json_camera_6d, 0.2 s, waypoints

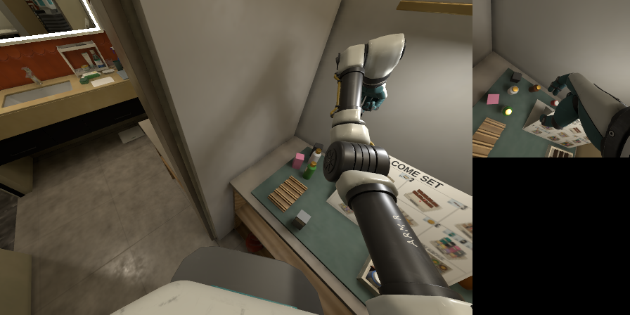R 434 -155 585, -7 79 61, 78 -34 53, 55, tips 15 12 124, 24 82 125, 6 82 126, -10 40 66, -21 39 60. Base. Camera 717, -1 -66 -75
{"arm": {"position": [0.434, -0.155, 0.585], "rotation": [-0.627, -0.505, 0.594, 0.777, -0.340, 0.530], "gripper": 0.055, "thumb": [0.015, 0.012, 0.124], "index": [0.024, 0.082, 0.125], "middle": [0.006, 0.082, 0.126], "ring": [-0.010, 0.040, 0.066], "little": [-0.021, 0.039, 0.060]}, "base": [0.000, 0.000, 0.000]}

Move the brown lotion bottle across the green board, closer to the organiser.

{"arm": {"position": [0.434, -0.154, 0.585], "rotation": [-0.626, -0.505, 0.594, 0.777, -0.342, 0.529], "gripper": 0.055, "thumb": [0.015, 0.011, 0.124], "index": [0.024, 0.082, 0.125], "middle": [0.006, 0.082, 0.126], "ring": [-0.010, 0.040, 0.066], "little": [-0.022, 0.039, 0.060]}, "base": [0.006, -0.020, 0.064]}
